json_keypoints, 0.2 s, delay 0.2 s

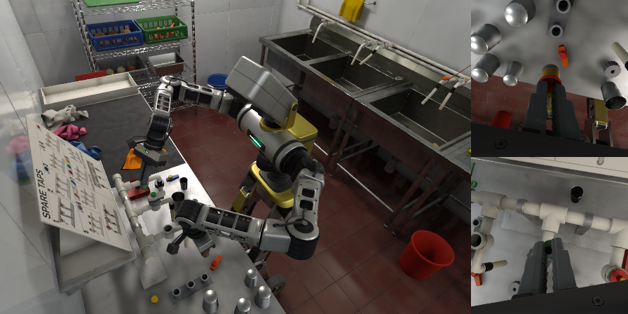R 521 -78 319, 46 22 -86, 43 -90 -1, 8. L 432 226 252, -21 0 -98, 3 -100 0, 8. Base. Camera 643 662 1095, -41 -61 -68, -86 51 7
{"right": {"points": [466.7, -104.5, 421.9, 515.5, -65.3, 318.7, 527.5, -90.3, 318.5]}, "left": {"points": [457.6, 226.0, 369.2, 432.7, 211.9, 251.8, 431.8, 239.5, 252.0]}, "base": [0.0, 0.0, 0.000]}

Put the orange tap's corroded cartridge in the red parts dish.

{"right": {"points": [479.9, -197.9, 410.3, 531.8, -165.4, 306.7, 539.4, -183.9, 306.6]}, "left": {"points": [481.6, 172.9, 383.3, 456.4, 164.3, 265.8, 457.8, 184.3, 265.8]}}
